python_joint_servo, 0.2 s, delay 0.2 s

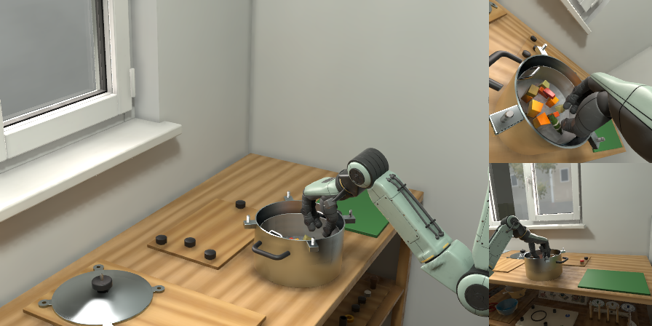R joints -13 -3 134 -21 -90 9, 518 33 893, 11 -17 -98, 98 -11 13, 21, tips 19 32 149, 31 72 150, 9 72 150, -13 49 72. Torso joints 604. Base. Camera -448 1210 1662, 67 -64 -37, -68 -73 2
arm.servo_j([-0.231, -0.060, 2.345, -0.364, -1.563, 0.162])
arm.gripper.move(0.021)
arm.move_thumb(0.019, 0.032, 0.149)
arm.move_index(0.031, 0.072, 0.150)
arm.move_middle(0.009, 0.072, 0.150)
arm.move_ring(-0.013, 0.049, 0.072)
torso.move(0.604)
base.move(0.000, 0.000, 0.000)

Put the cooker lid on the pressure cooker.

arm.servo_j([-0.325, 0.125, 2.347, -0.376, -1.758, 0.121])
arm.gripper.move(0.054)
arm.move_thumb(0.020, 0.016, 0.149)
arm.move_index(0.031, 0.092, 0.151)
arm.move_middle(0.009, 0.092, 0.150)
arm.move_ring(-0.013, 0.048, 0.079)
